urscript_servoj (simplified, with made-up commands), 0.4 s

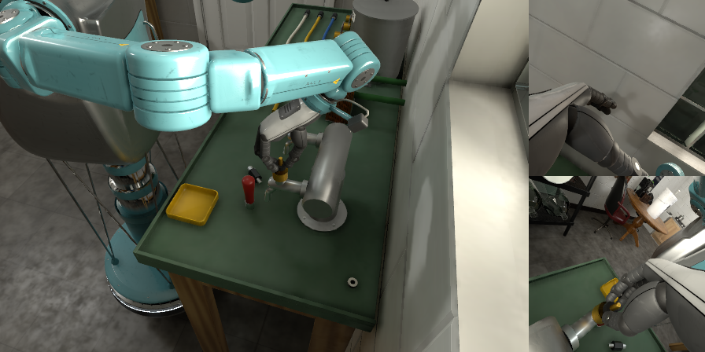R joints 105 33 -110 72 121 -109 -148, 458 -264 216, 0 0 -100, -99 -10 0, 11, tips 15 34 123, 24 60 125, 6 59 124. L joints 78 7 -29 122 30 -102 109, 486 -4 551, 36 -86 -35, -92 -38 -1, 96, tips 15 12 123, 21 -106 124, 4 -106 125. Torso joints 333. Base. Camera 453 -746 704, -4 68 -74, 100 4 -2
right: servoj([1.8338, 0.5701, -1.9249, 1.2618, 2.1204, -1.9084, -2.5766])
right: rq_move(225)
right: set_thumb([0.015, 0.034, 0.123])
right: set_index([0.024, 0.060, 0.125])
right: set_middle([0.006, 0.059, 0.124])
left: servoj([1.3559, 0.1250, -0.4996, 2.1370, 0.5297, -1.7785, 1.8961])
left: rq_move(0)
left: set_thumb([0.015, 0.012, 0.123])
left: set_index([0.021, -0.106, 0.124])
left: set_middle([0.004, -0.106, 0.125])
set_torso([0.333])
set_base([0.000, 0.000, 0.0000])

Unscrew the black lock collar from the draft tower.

right: servoj([1.8158, 0.6135, -1.8967, 1.2415, 2.1928, -1.8621, -2.3956])
right: rq_move(217)
right: set_thumb([0.015, 0.032, 0.123])
right: set_index([0.024, 0.061, 0.125])
right: set_middle([0.006, 0.061, 0.124])
set_base([0.000, 0.000, -0.0001])
